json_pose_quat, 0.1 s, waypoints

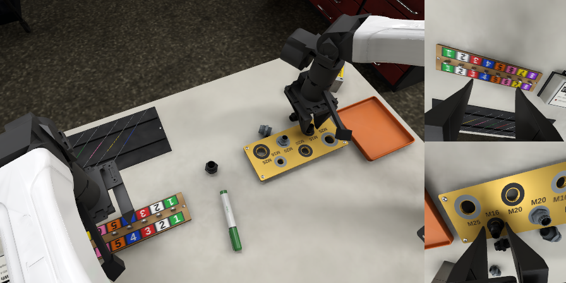R 412 -165 38, 0 1 -100, 18 98 1, 36. L 415 351 115, 1 5 -100, 5 100 5, 75. Camera 241 217 612, 42 -23 -88, -52 -85 -3
{"right": {"position": [0.412, -0.165, 0.038], "rotation": [0.000, 0.091, 0.996, 0.005], "gripper": 0.036}, "left": {"position": [0.415, 0.351, 0.115], "rotation": [0.002, 0.027, 0.999, 0.026], "gripper": 0.075}}

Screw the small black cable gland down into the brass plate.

{"right": {"position": [0.412, -0.164, 0.036], "rotation": [0.003, -0.326, 0.945, 0.002]}, "left": {"position": [0.415, 0.350, 0.115]}}
